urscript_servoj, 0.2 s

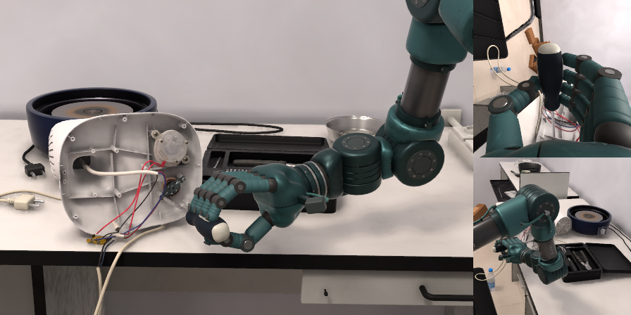R joints -15 65 107 -80 13 -74, 387 428 82, -43 88 -21, 5 25 97, 24, tips 0 -23 145, 35 19 146, 12 19 146, -12 18 146, -35 16 146. Camera -571 403 510, 94 -1 -33, 0 -100 2
servoj([-0.2589, 1.1309, 1.8606, -1.3883, 0.2201, -1.3001])
rq_move(207)
set_thumb([0.000, -0.023, 0.145])
set_index([0.035, 0.019, 0.146])
set_middle([0.012, 0.019, 0.146])
set_ring([-0.012, 0.018, 0.146])
set_little([-0.035, 0.016, 0.146])

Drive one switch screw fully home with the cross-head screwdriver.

servoj([-0.2583, 1.1331, 1.8590, -1.3917, 0.2186, -1.2989])
rq_move(236)
set_thumb([0.000, 0.004, 0.133])
set_index([0.035, 0.006, 0.142])
set_middle([0.012, 0.005, 0.140])
set_ring([-0.012, 0.008, 0.142])
set_little([-0.035, 0.006, 0.143])
